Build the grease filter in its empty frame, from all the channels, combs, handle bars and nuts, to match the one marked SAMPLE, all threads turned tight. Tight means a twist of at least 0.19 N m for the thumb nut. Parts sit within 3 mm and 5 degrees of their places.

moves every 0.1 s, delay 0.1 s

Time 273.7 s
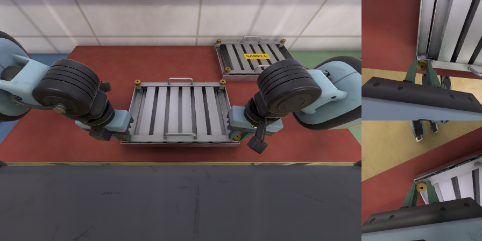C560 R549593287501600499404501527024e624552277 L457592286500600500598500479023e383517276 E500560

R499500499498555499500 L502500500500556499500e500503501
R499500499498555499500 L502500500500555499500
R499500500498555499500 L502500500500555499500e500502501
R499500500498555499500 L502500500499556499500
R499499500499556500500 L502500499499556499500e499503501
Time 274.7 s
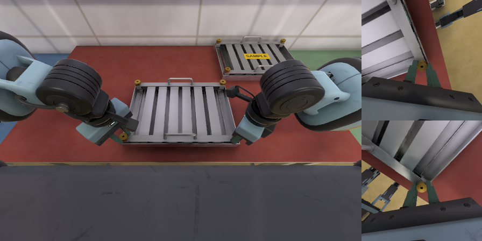C560 R549593286499600499577501564024e625553275 L457593287498600500427499431023e383520277 E500560

R499500501499556500500e501498500 L501500499499556499500e500502500
R499500501499555500500 L501500499499556499500
R499500501500555500500 L501500499499556500500e499502501
R499500501500556500500 L501500499500556500500
R499500501500556499500 L501500499500556500500e501501501
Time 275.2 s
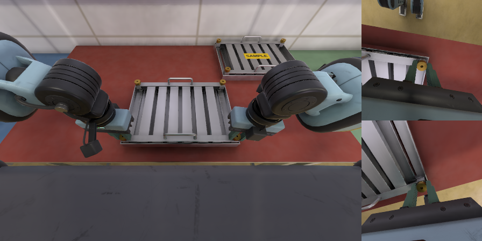C560 R549593286498600501597502477024e625553275 L457592287499600500402499518023e383521277 E500560

R499500501499555499500 L501500499499555500500
R500500501499555500500 L500500499499555500500e499502500
R500499501500552500510 L500500499500552499510
R500499501500533500508 L500500499500533499508
R499500500500512500500 L500500500
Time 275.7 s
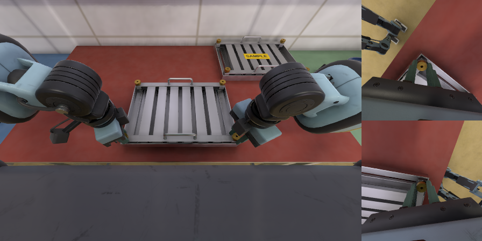C560 R549593287500600503532502405032e624554276 L457593287499600501463499593030e382523277 E500560

hold
R500501500500496500500 L500500500500496500500
R500500500500477500500 L500500500500477500500e502495500
R500500500500456500500 L500500500500457501500
R500500500501446501500e503496498 L500500500500447501500
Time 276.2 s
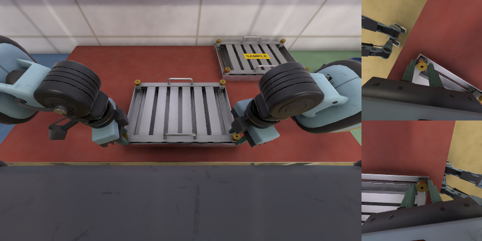C560 R549593287500600502535502406031e624555276 L457593287500600501459499591031e382522277 E500560

R500500500501445501500 L500500500500445500500
R500499500501445501500 L500500500500444500500e501497500
R500500500501445501500 L500500500500444500500
R500500500501444501500 L500500500500445500500e500496499
R500500499501444500500 L500500499500445500500
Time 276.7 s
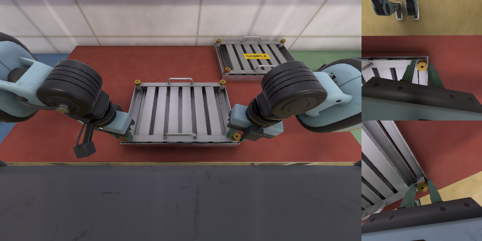C560 R549593287498600502598503480031e625554275 L457593287499600500401499514031e383521277 E500560

R500500500501445500500 L500500500500444500500
R499500500501445501500e500496501 L500500500500444500500e500497499
R500500500500445501500 L500500500500445500500
R501500499501445500500 L501499500500445500500e500496499
R500500499501444500500 L500500500500445500500
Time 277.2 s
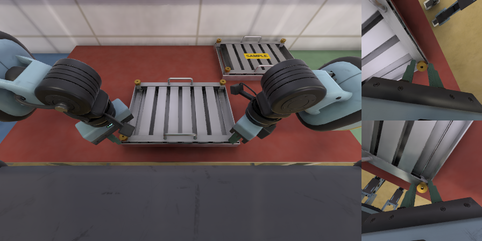C560 R548593287498600499567502574031e625552275 L457592287499600499438499422031e383520277 E500560

R500500500501444501500 L500500500500445500500e500498499
R500500500501445501500 L500500499500445500500
R501500500501445501500 L500500500500444501500e501496500
R500500500501445501500 L500500500499444500500
R500500500501445500500 L500500500500445500500e499495498
